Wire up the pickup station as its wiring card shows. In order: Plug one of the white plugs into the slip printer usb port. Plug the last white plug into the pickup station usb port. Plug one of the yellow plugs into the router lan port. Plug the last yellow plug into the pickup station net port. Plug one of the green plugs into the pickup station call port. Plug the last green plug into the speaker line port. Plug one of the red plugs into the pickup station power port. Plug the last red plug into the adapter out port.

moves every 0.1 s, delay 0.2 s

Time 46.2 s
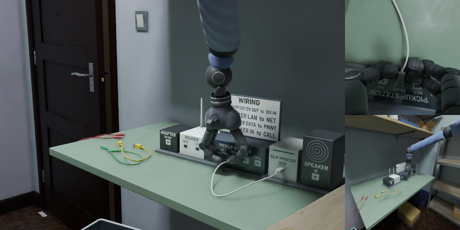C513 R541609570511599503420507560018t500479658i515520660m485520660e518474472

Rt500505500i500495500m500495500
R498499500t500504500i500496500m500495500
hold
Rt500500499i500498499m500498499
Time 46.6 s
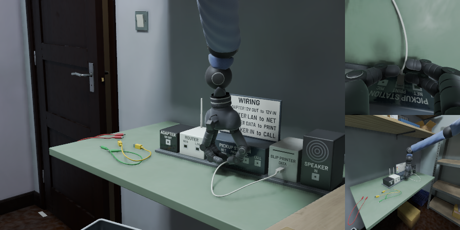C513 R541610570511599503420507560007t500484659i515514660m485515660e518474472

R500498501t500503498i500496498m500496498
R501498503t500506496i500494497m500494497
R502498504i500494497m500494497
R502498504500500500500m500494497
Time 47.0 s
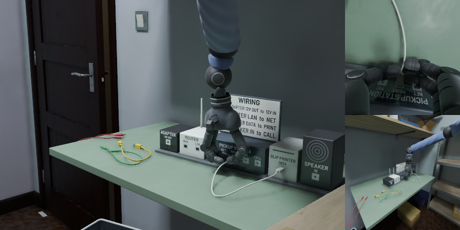C513 R541610570511599503420507560004t500486658i515512659m485513660e518474472

R503498506t500505498i500497499e500500507
R503498506t500504499m500494498e500500507
Rt500503499i500499500m500495498e500501505
R502498504
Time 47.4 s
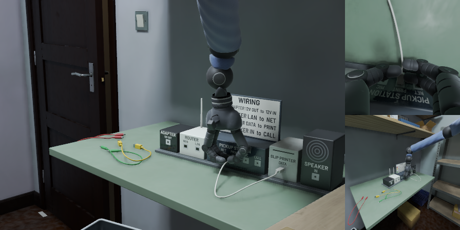C513 R542610571511599503420507560001t500487657i515509659m485513660e518474474

Rt500502500m500496499
Rt500501500i500500501
Rm500497499
R502498504500499502500t500500501
R502497504500498504500i500500499m500497499
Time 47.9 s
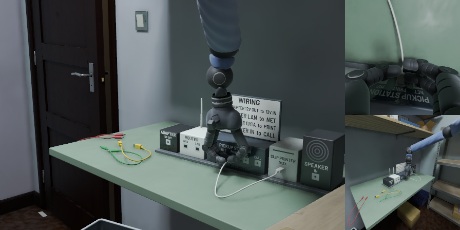C513 R542610571511599503420507560002t500486658i515510660m485513660e518474474

R503497505499498504500
R503498505499499504500
R503498505
R503498505
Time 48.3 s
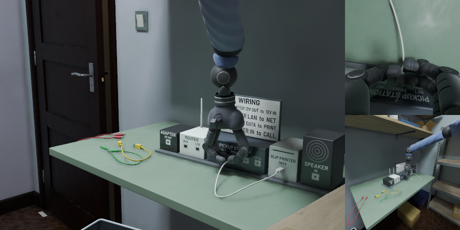C513 R542610571505600502419503558003t500486658i515510660m485513661e518474475

Ri500499500
hold
hold
R500499502t500497501i500503500m500500499
R498499500t500492501i500509500m500506499
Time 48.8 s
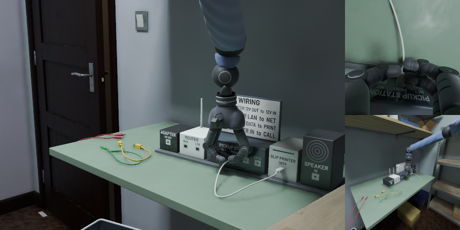C513 R542610571505600502419503558003t500486658i515511660m485513661e518474476

R498499499t500488502i500513500m500510499
R498497499t500489502m500510500
R496491496t500494500
R492485494500499500500t500498499
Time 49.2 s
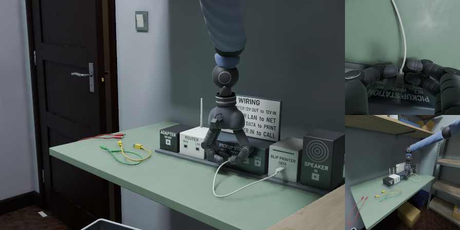C513 R542610571505600502418503558023t500476659i515521660m485521660e518474475

R484477495500497500500t500500499
R475473499500493500500e502485495
R463479513499486501500
R452488528499479501500
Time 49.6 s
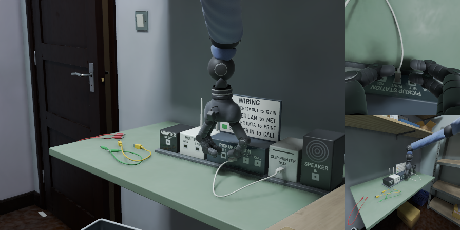C513 R536601569505600503415503553027t500474658i515524660m485524660e518468470

R447492537499474501500
R448491539499471501500e500494538
R450490540499468501500
R452489541498466500500
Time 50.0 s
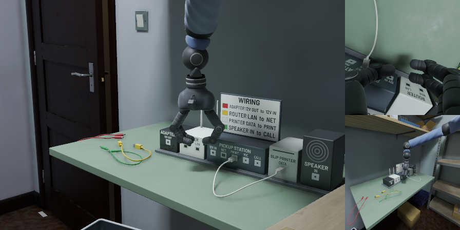C513 R514597584503600503402502518027t500474658i515524660m485524660e519466483

R454487543498463500500
R456488545499461501500e491490554
R457491547499461501500e488489557
R459496548499462500500e485492558
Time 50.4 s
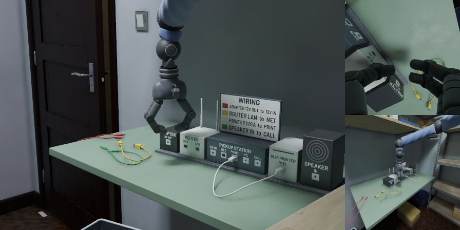C513 R494592603501600502408501462027t500474658i515524660m485524660e516461506

R463508548499467500500
R468519547499474499500
R476528540500484499500
R484532531501492500500
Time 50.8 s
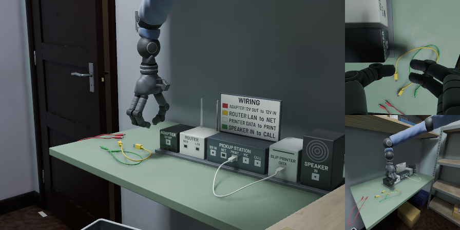C513 R478596624500600500438500422027t500474658i515524660m485524660e508461532

R492525519501497500500
R496515510
R498506504
hold
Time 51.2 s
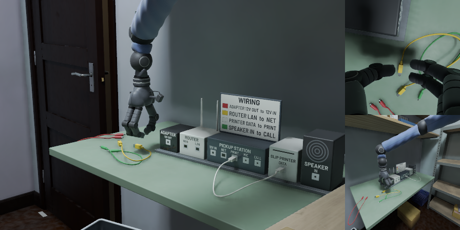C513 R474606634500600500444500417027t500474658i515524660m485524660e502468542

hold
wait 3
R499499500
hold
R499499499
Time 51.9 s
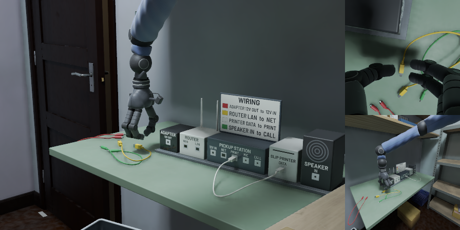C513 R474608634500600500444500417027t500474658i515524660m485524660e501470543

hold
R499499500
hold
R499501501498500501500t500505500i500495500m500495500
R499503501495501503500
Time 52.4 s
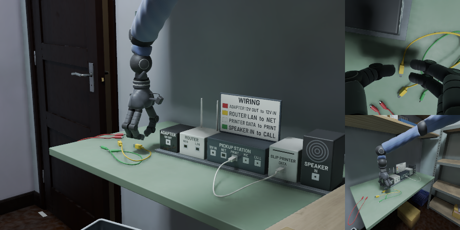C513 R474608634500600500444500417027t500474658i515524660m485524660e502470543

R500508502490503507500t500505500i500495500m500495500
R501514504485504511500t500503500i500495500m500495500
R501514504484504511500t500503500
R499509503488503508500t500503500i500498500e470510538
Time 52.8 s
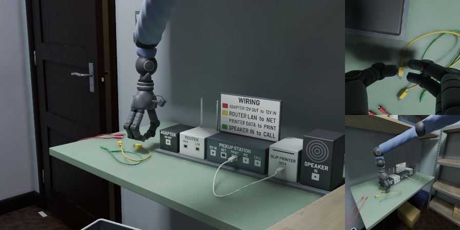C513 R474612634489598486442482421016t500480658i515518660m485519660e495474553

R499504501493501504500t500500499i500498499m500498499e478502527
R499500500t500501500i500499500m500499500e488501514
R499499499500500500500t500501499i500498499m500498499
Rt500501500i500501500m500500501
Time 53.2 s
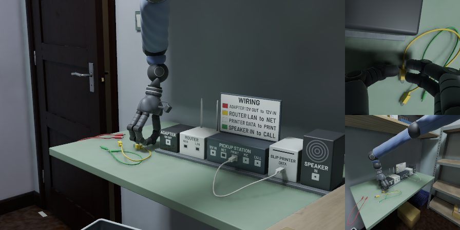C513 R474615635480595475442468425012t500481658i515516660m485516660e487476563

Rm500501500
Rt500500501
hold
R497499500
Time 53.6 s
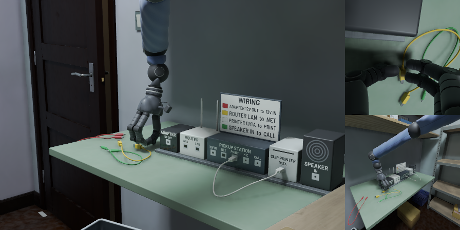C513 R474615635480595475442468425011t500482658i515516660m485516660e487476563

hold
hold
hold
hold
R499502501
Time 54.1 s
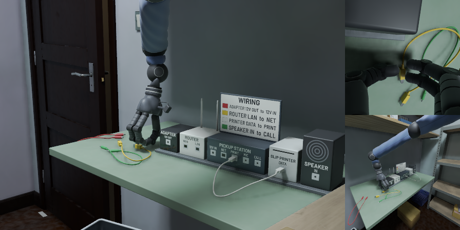C513 R474615635480595475442468425011t500482659i515516660m485516660e487476563

R499505500
R498503499
R497501498
R496502497m500500501
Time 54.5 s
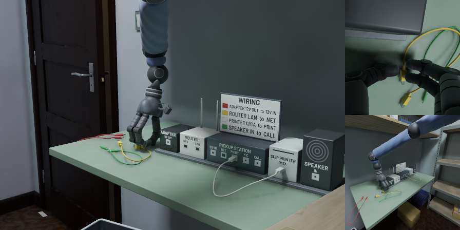C513 R474616635480595475442468425011t500482659i515516660m485516659e486477563

R496502497m500500502
R497502497500500499500
R497503498501500498500m500501503
R498504499503500498500
